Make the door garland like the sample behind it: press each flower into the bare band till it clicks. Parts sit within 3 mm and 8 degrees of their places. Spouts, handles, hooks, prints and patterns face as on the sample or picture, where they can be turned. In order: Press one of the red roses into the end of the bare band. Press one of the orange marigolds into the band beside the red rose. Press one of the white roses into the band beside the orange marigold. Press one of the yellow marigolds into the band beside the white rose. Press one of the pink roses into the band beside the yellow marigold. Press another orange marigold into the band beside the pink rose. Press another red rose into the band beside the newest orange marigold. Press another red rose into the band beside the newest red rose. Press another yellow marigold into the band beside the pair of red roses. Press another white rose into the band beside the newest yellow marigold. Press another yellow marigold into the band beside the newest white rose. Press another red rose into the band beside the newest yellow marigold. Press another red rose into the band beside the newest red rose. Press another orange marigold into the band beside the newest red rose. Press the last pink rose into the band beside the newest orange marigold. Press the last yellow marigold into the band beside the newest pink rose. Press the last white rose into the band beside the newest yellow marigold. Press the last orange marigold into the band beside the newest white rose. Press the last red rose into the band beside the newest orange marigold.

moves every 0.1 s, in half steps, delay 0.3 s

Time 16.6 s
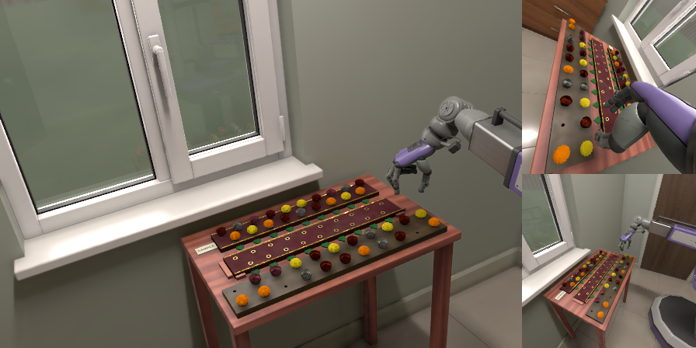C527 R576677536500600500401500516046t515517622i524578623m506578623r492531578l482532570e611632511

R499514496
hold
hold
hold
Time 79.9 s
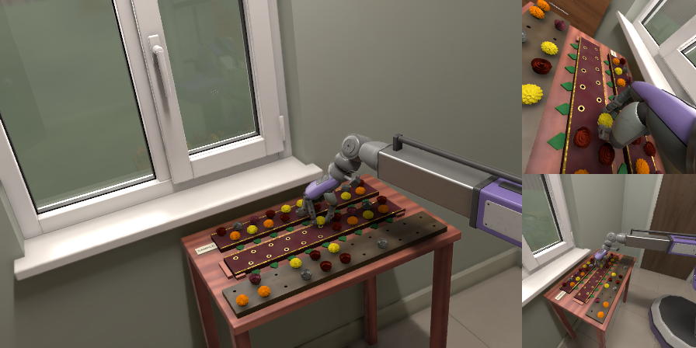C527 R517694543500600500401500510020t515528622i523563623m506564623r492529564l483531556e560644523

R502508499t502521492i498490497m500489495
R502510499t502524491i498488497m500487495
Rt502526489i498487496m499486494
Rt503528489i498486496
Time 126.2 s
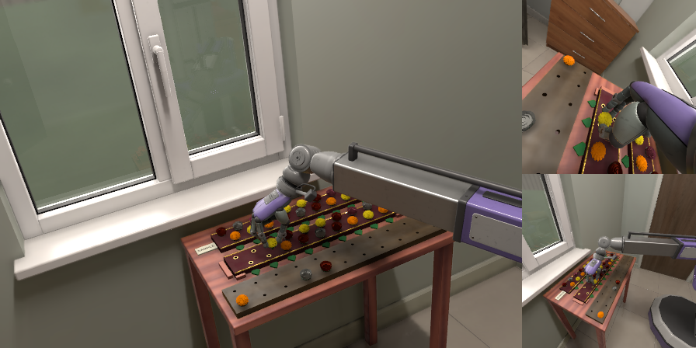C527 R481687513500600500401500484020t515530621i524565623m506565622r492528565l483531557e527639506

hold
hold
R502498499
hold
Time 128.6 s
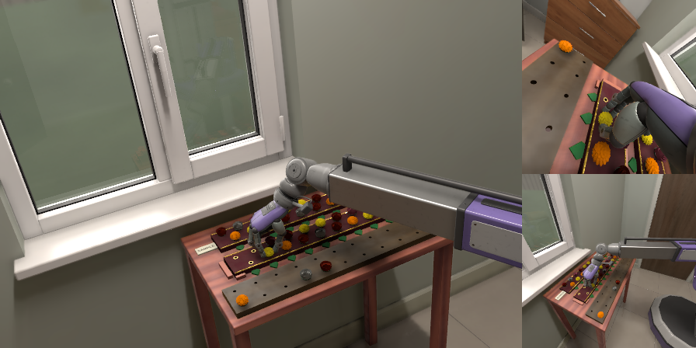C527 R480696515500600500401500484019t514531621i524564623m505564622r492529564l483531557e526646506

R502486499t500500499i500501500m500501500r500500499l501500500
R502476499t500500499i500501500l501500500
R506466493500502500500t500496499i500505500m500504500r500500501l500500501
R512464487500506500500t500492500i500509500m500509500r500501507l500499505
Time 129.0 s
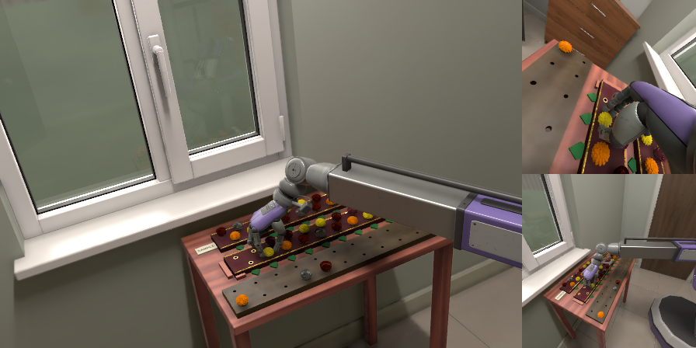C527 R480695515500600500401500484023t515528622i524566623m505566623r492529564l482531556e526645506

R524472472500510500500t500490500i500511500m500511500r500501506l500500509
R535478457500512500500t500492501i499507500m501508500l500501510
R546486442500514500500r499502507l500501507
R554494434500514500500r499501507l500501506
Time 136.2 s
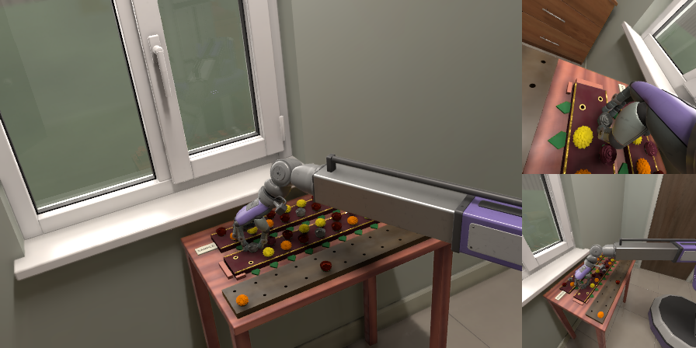C527 R470694522500600500400500510024t516527622i524566623m507567623r493529564l483531557e518644507

R493478436t500493500r499501508l500499508
R491486414i500504500r499502508l499501510
R488492402r500501503l500501504
R488496395r500501503l500501503
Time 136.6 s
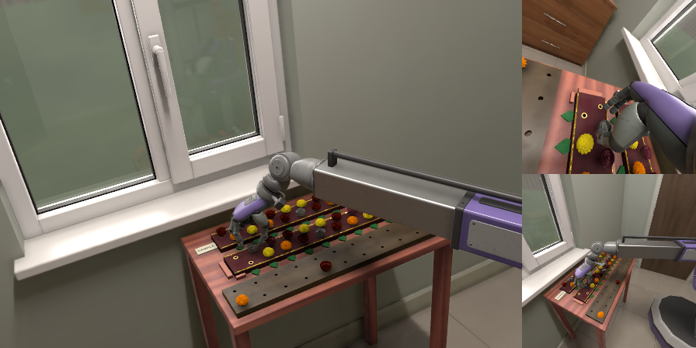C527 R469688514500600500400500510043t515519621i524576623m507577623r492530572l482530563e517639500

R488498395l500501502
R489498397
R489498397r500500501l500501502
R490500407l500501502
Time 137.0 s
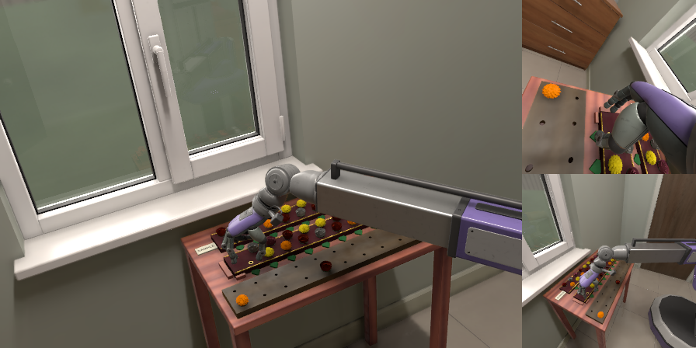C527 R467687494500600500401500510046t515517622i524578623m507578623r492531577l482531568e516638481

R491502420
R494506445
R497508469
R499506487
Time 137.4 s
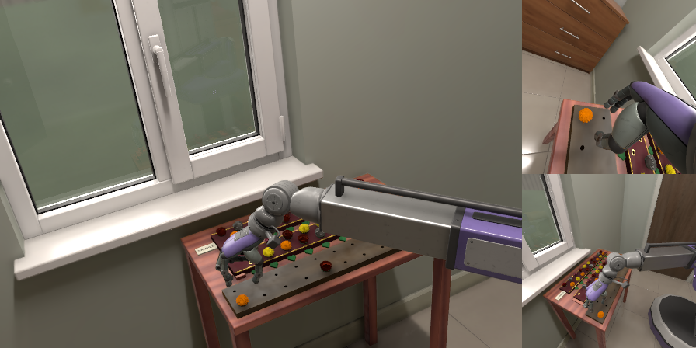C527 R464688475500600500401500510046t515517622i524578623m507578623r492531578l482532570e515639464

hold
hold
hold
hold
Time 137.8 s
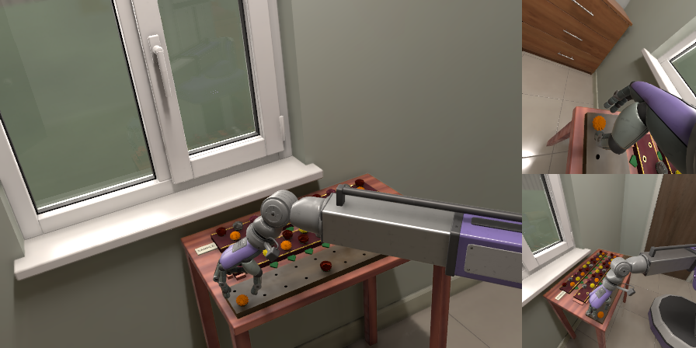C527 R464689470500600500400500510046t515517622i524578623m507578623r492531578l482532570e515640461

R503510501t500501500i500498500m500499500
R501524502t500505500i500494500m500495500
R501528502t500508500i500491500m500492500
R502522499t499510500i500490500m500490500
R502512499t499510500i500491499m500489500
Rt500509500i500493499m500493500
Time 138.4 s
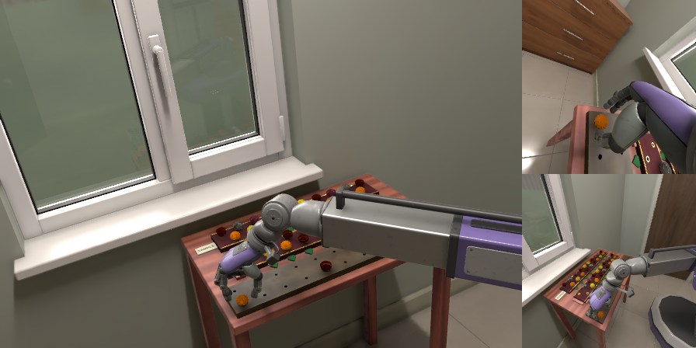C527 R464693471500600500400500510038t516521622i524573623m507574623r492531578l482532570e515643461

R502498499t500508500i500495499m500496500
R502498499t501502499i499499500m499499499r500500499
Rt501509496i498496499m499495497r500499497l501499498
Rt502516493i498492498m499492496r500499496l501499496
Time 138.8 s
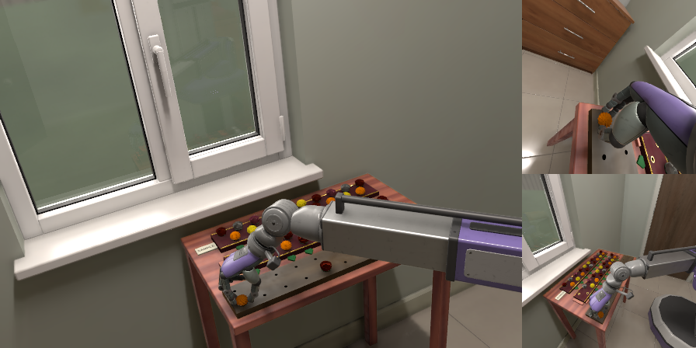C527 R464695471500600500400500510023t515528623i525565623m507566623r492531578l482532570e515645461

R502488499i499491498r500499496l502499496
R503474501t502516495i499490498m500492498r500499496l502500496
R503460507t501515495r500499496l502500496
R505454518r500499496l501499496
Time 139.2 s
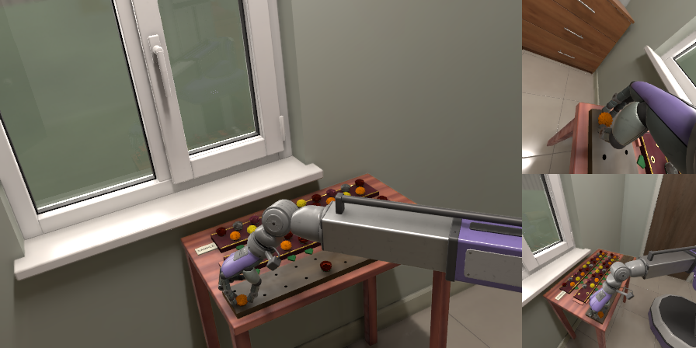C527 R464694471500600500400500510021t515529621i524565623m506565622r492530575l483531567e515645461

R506462538r500499496l500499496
R508474561r500499496l500499496
R512488581r500499496
R514494593r500499496l501500498
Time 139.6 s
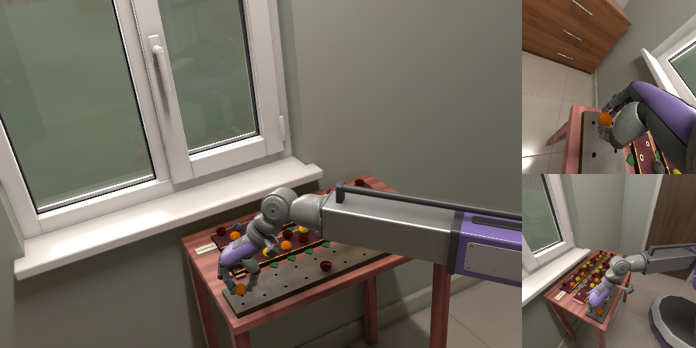C527 R464687474500600500400500510021t515529621i524564623m506565623r492529571l484531562e515638464

R514498599r500500496l500501498
R514500598
R512502587
R511508575m500491497r500500497
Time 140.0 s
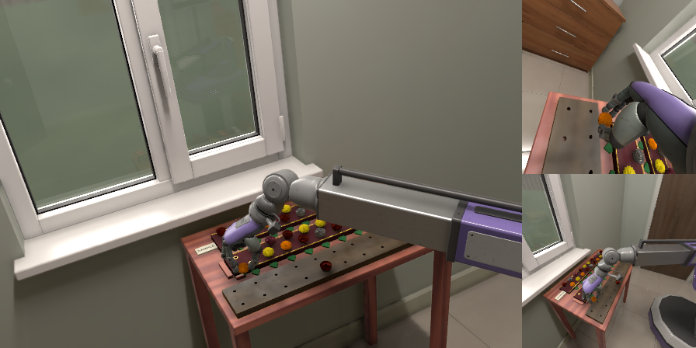C527 R466685493500600500400500510021t515529621i524564623m506565623r492528567l484530558e516637481

R508518550
R506526528
R504524511
R503516503
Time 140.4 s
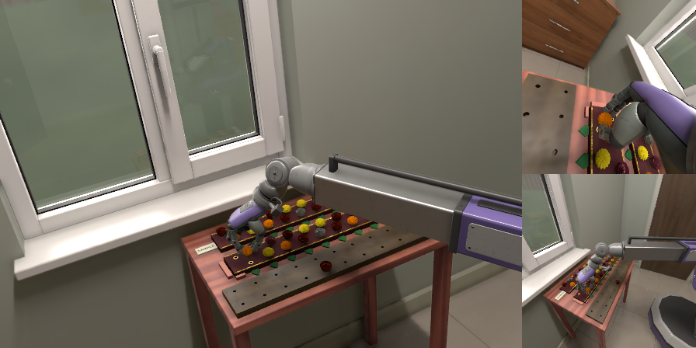C527 R468688508500600500400500510021t515529621i524564623m507565623r492528565l483531557e517639494

R502508499
hold
R501498497
hold
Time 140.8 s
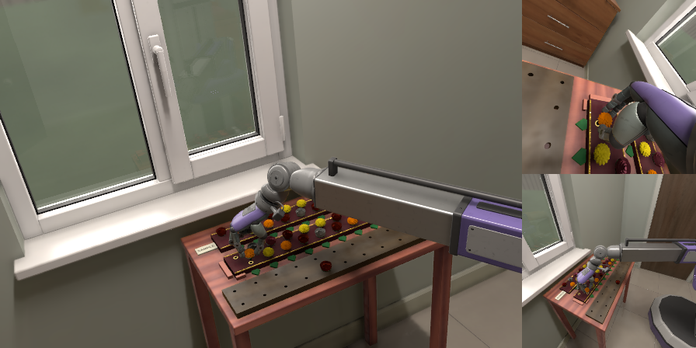C527 R468692510500600500400500510021t515529621i524564623m507565623r492528564l483531557e517642496

hold
Rt501523491i498487496m499488494r500501498
R502500499t501525490i498486496m499487494
R501502497t502526490i498485496m499485494
R501504497m499486494
R502504499
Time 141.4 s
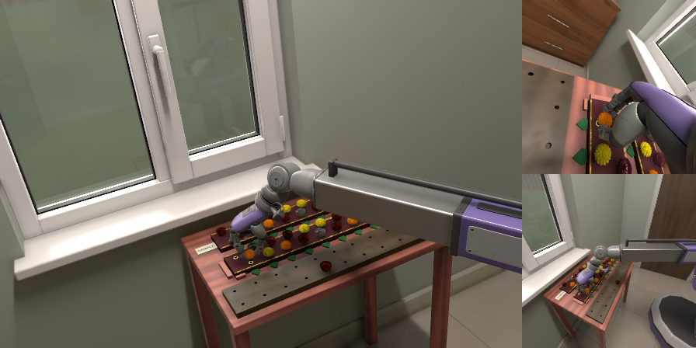C527 R468692510500600500400500510020t515529621i524564623m506564622r492529564l483531557e517642496

R502504499t503527489
R502506499
R502506499
R502508499
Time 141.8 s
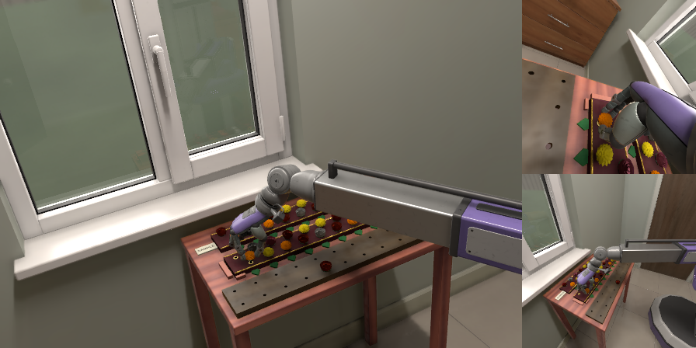C527 R468693510500600500400500510020t514529621i524563623m506564622r492529564l483531556e517644496

R502508499
R502508499
R502508499
R502510499
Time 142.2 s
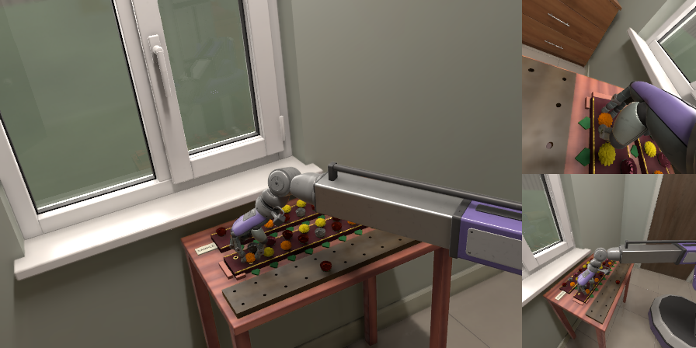C527 R468695509500600500400500510020t514529621i524563623m506564622r492529564l483531556e517645496

hold
hold
R502502499t501514496i498493499m500493498r500500499
R502496499t500501500i500501500m500501500r500500501
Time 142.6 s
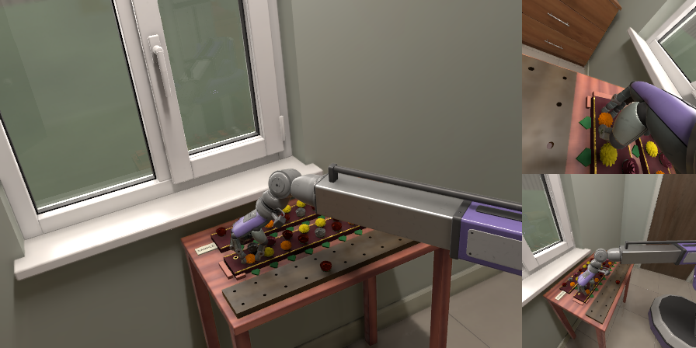C527 R468696509500600500400500510019t514529621i524563623m506564622r492529564l483531556e517646496

R502496499t500499500r499500500
R502494499r500500499
R502484499t500500499i500501500m500501500r500500499
R504474499t500500499i500502500
R509466496500502500500t500496500i501509500m500505500r500500501
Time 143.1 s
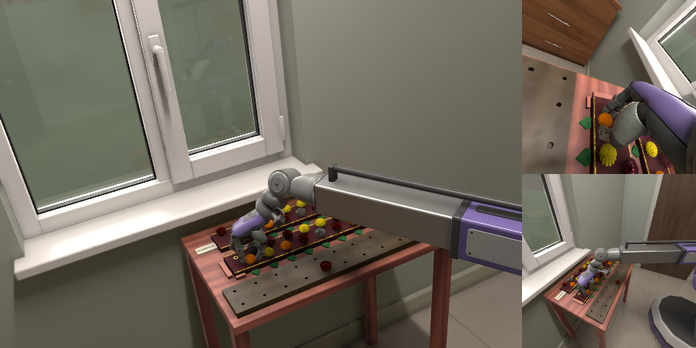C527 R468695509500600500400500510023t514527622i525565623m506566623r492529564l483531557e517645496

R519466493500506500500t500493500i500509499m500508500r499501505l499501504
R540472487500508500500t501491501i499510500m500511500r499501506l499500506
R561478479500510500500i499506500l500500510
R577486473500512500500i499504500r499501508l500500506
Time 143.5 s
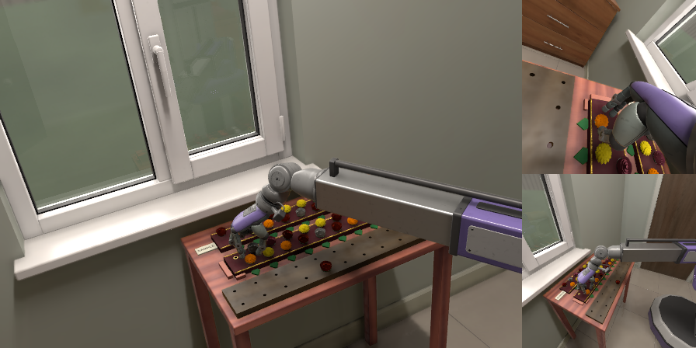C527 R470690509500600500401500512032t514523621i525571623m506570623r492529566l483531558e518641494

R589494468500512500500r500501507
R594498466500512500500l500500504
R596498466500512500500r500501503l500501505
R594498466500512500500
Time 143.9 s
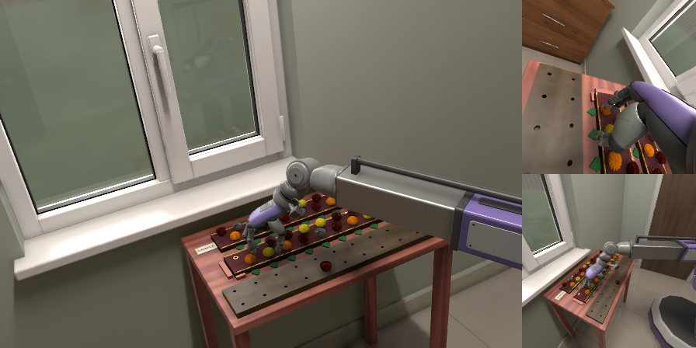C527 R484687504500600500402500520045t515517622i524578623m506578623r491530575l482531566e533638487

R593498469499512498500
R584500472499512498500
R572502475499512498500
R549506482500510500500
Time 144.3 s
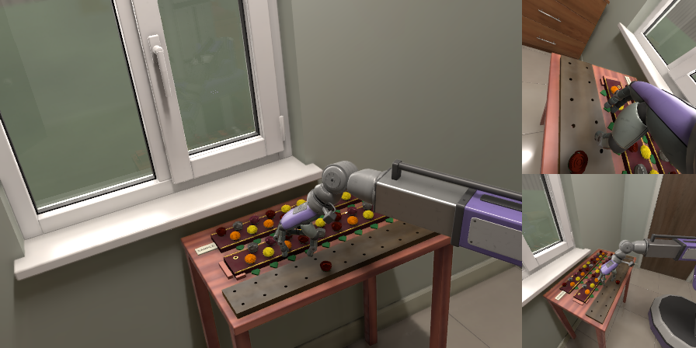C527 R503687498499600500404499528046t515517622i524578623m506578623r491531578l482532570e551639477

R530508489500506500500
R513506495
R504502499499502498500
hold
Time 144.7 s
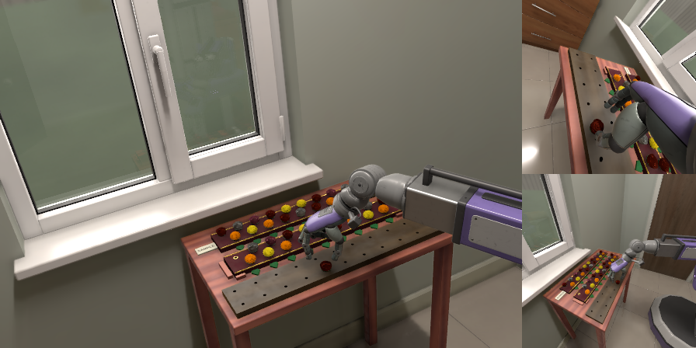C527 R514689494499600500406499535046t515517622i524578623m506578623r491531578l482532570e561640471

hold
hold
R504512499t500503500i500497500m500497500
R504524500t500507500i500493500m500493500
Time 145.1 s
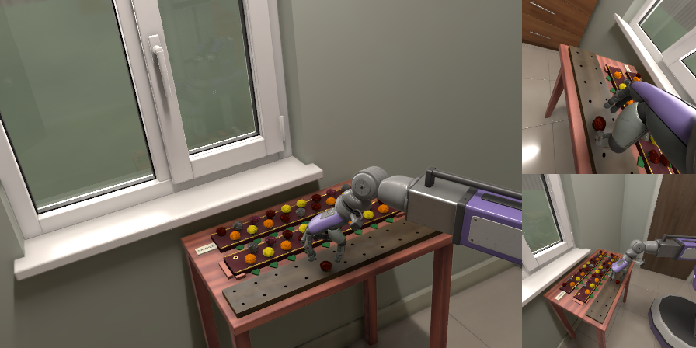C527 R514689494500600500407500536046t515517622i524578623m506578623r491531578l482532570e561640471

R504528500t500510500i500490500m500490500
R502520499t500511500i500489500m500489500
R502512499t500510500i500489500m500489500
R500504500t500505500i500495500m500495500
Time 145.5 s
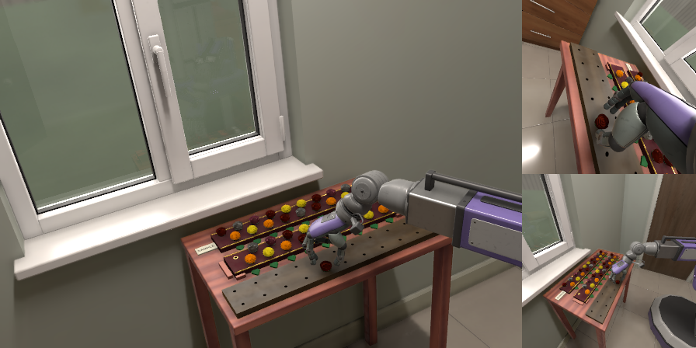C527 R515693494500600500407500536034t515523622i524572623m506572623r491531578l482532570e562644471

Rt500501499m500499499
R502500499t501509497i499496499m500497498r500499497l501500499
Rt502516494i499492498m500493497r500499496l501499496
R502498499t502518494i499491498m500492497l502499496
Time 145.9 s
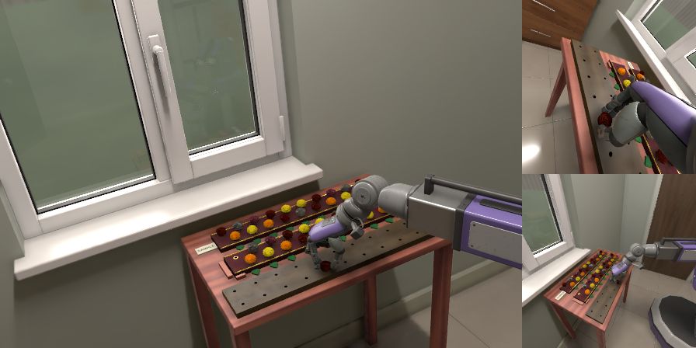C527 R515695494500600500407500535022t515528622i524565623m506565623r491531578l482532570e561645471

R502488499t502518494i498490498m500491497r500499496l502499496
R500476500i498490498r500499496l502500496
R494462502r500499496l501499496
R485456506r500499496l501499496
R463462516r500499496l500499496
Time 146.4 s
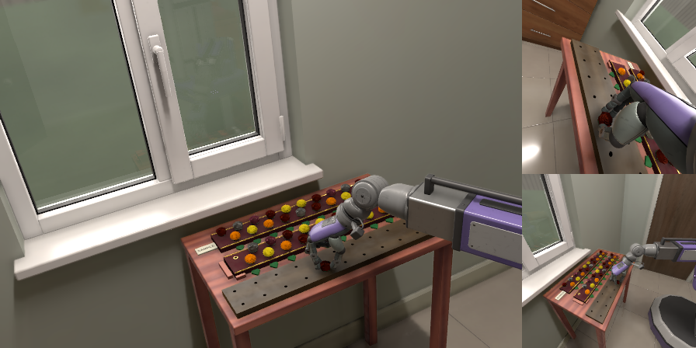C527 R515693494500600500407500536020t515530622i524564623m506565623r492530574l483531564e562643471

R443474524
R423486534r500499496
R414494537r500499496l500501498
R407498537
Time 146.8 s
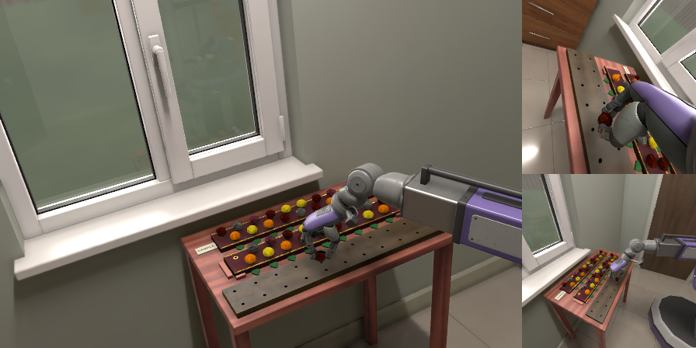C527 R509686496500600500406500535020t515530622i524564623m506564623r492529570l484530560e554637474

R407498537
R408496539r500500497
R410498539
R409498537
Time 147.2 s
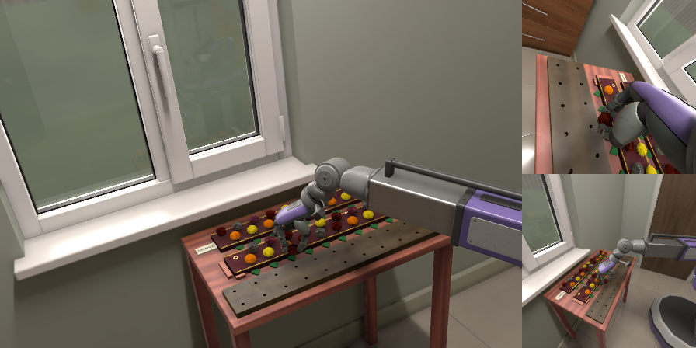C527 R491685503501600500406501535020t515530622i524564623m506564623r492528566l483531557e536637483

R411498536
R418502533
R430508529
R451518518
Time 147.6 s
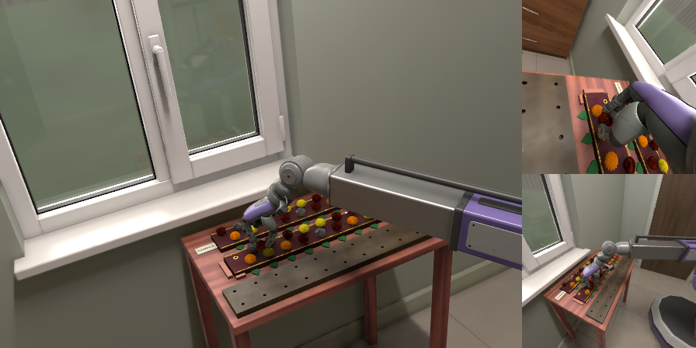C527 R472685511501600500406501535020t515530622i524564623m506564623r492528565l483531557e517636491

R474526510
R491524504
R498516501
R502506499
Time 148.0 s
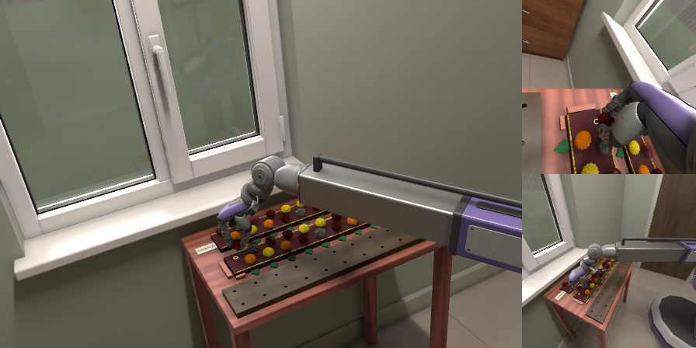C527 R459688516501600500406501535020t515530622i524564623m506564623r492528565l483531557e507640496

hold
hold
R502498499t502520492i498488497m499490496r500501498
R504500499t503526490i498485496m499487495
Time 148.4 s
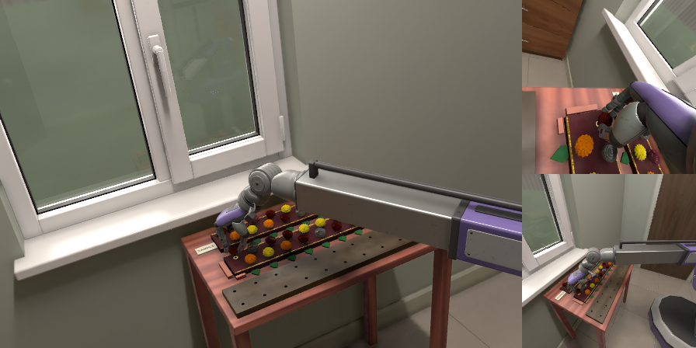C527 R458692516500600500407500535020t515530622i524564623m506564623r492528565l483531557e506642496

R504500500t503526489
R503502501t503527488i498484495m500486494
R502504499
R501506497
R502506499
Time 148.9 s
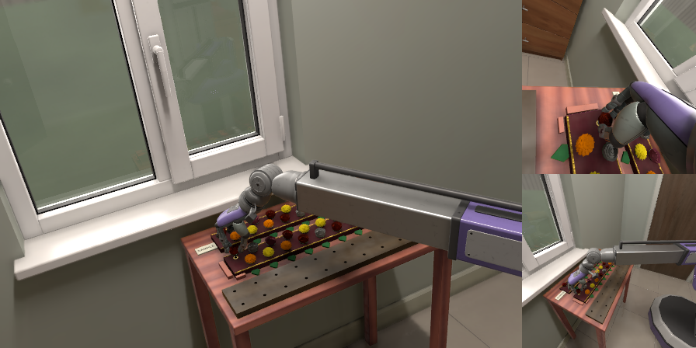C527 R458692517500600500407500536019t515530622i524564623m505564623r492529564l483531557e507643496

R502506499
R502506499
R502508499
R502508499
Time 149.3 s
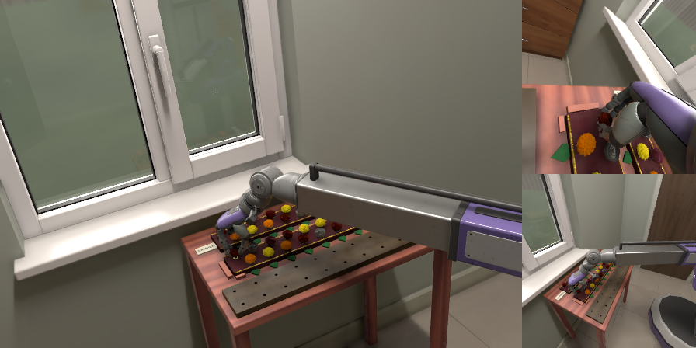C527 R458694517500600500407500536019t515530621i525563623m506564623r492529564l483531557e507644496

R502508499
R502512499
hold
hold
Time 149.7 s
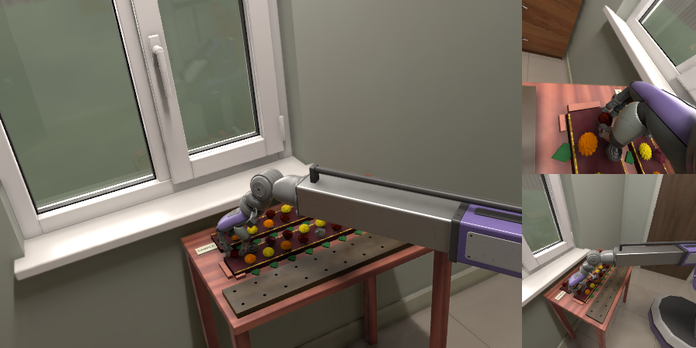C527 R458695517500600500407500536018t515530621i525563623m506564622r492529564l483531557e507645496

R502502499t502514496i498492499m500493498r500500499
R502496499t500500501i500501500m500501500r500500501
R502496499t500499500r499500500
R502494499r500500499
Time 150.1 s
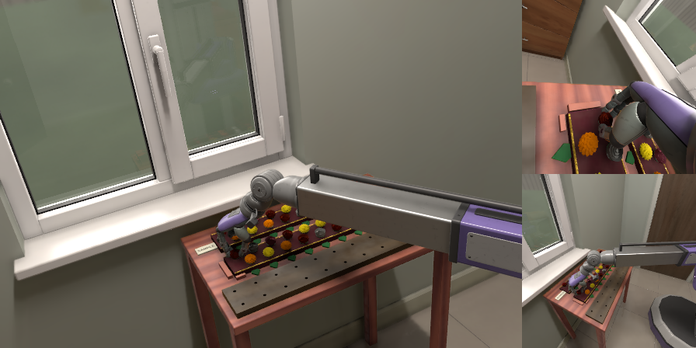C527 R458695517500600500407500536019t515530621i525564623m506564622r492529564l483531557e506646496

R502484499t500500499i500501500m500501500r500500499
R504468499t500500499
R505448496t500496499i500506499m500505499r500500501
R507434489t500492500i500510500m500508500r499501506l500500502
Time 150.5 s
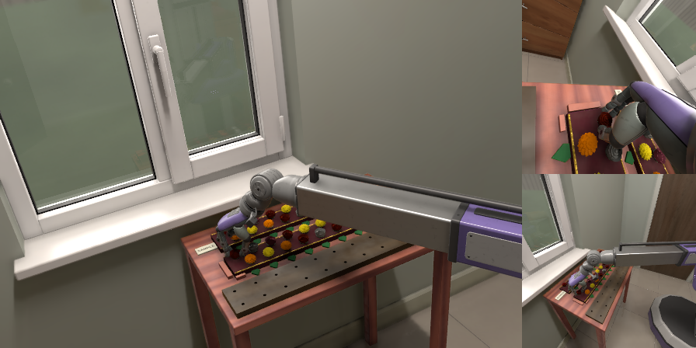C527 R458695517500600500407500536023t515527622i525565623m506566623r492528565l483531557e506645496

R513428472t500490500i499511499m500511500l500500509
R522424451t500489501i499511500m500512501l499500506
R533432430t500489501i499511500m500512500r500501504l499501506
R539442412t500490500i500511500m500510500r500501503
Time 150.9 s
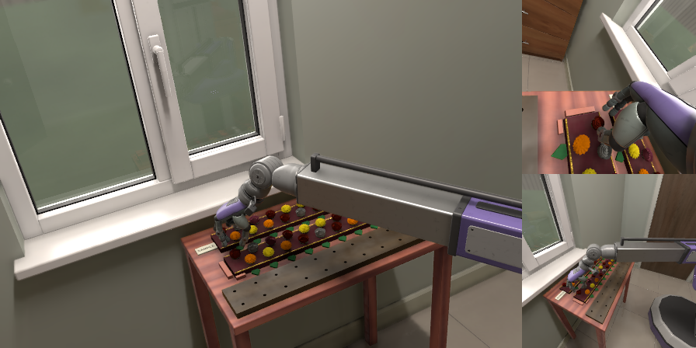C527 R459683514500600500407500536038t515521621i525574623m506573623r492529569l483531560e508634494

R542456407t500493500i500507500r500501503
R541466410m500503500r500501503l500501502
R532476428r500501504l500501505
R524486450
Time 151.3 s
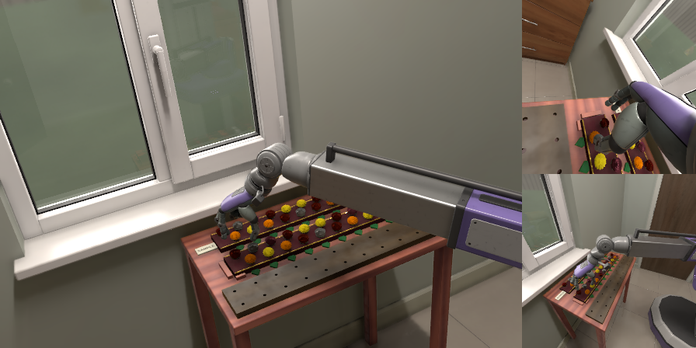C527 R467671498500600500407500536062t515509622i524587623m506586623r492530574l482531565e516625479

R512494476
R505496490
hold
hold
